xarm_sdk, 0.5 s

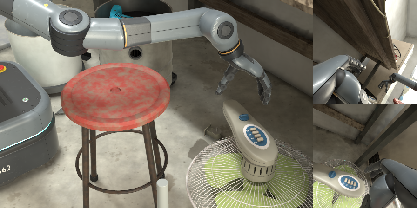R 565 -681 421, -14 5 -99, 84 -53 -15, 96, tips 17 -13 122, 29 107 123, 6 106 125, -18 107 121. L 464 39 499, -26 -96 -9, -89 28 -36, 96, tips 17 13 122, 29 -106 124, 6 -107 125, -18 -107 121. Camera -207 -1402 1165, 45 66 -60, 82 -58 -2
right.set_servo_cartesian([564.5, -681.3, 420.7, -171.5, 1.8, 58.1])
right.set_gripper_position(850)
right.move_thumb(17.0, -13.1, 121.7)
right.move_index(29.1, 106.7, 123.0)
right.move_middle(5.6, 106.4, 124.9)
right.move_ring(-18.0, 106.8, 121.0)
left.set_servo_cartesian([463.8, 38.5, 499.3, -104.5, -68.0, 178.1])
left.set_gripper_position(850)
left.move_thumb(16.8, 12.6, 122.0)
left.move_index(29.1, -105.9, 123.5)
left.move_middle(5.6, -106.9, 124.6)
left.move_ring(-18.0, -107.0, 121.0)

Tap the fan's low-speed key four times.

finish()
